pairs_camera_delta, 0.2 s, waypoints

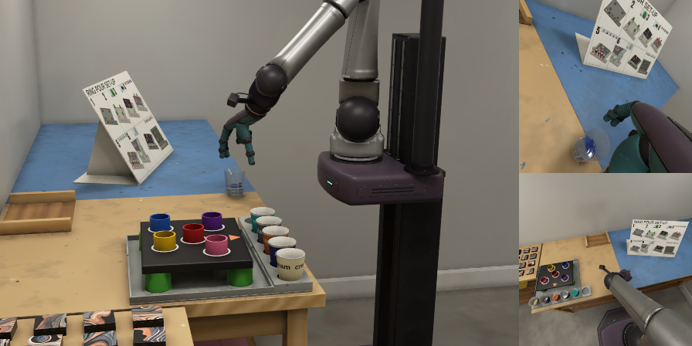R -57 -43 1921, 1 96 26, -68 -19 71, 90, tips 15 -6 125, 24 99 126, 6 100 125, -10 40 66, -22 39 60. Base. Camera 1399, 1 -97 -25

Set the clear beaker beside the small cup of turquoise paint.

position x=-8 y=-6 z=+18 rotation rx=-0.3 ry=+1.0 rz=+1.3 grip=+1 thumb thumb_x=+0 thumb_y=+0 thumb_z=+0 index index_x=+0 index_y=-1 index_z=+0 middle middle_x=+0 middle_y=+0 middle_z=+0 ring ring_x=+0 ring_y=+0 ring_z=+0 little little_x=+1 little_y=+0 little_z=+0 | base forward=+0 left=+0 turn_left=+0.0
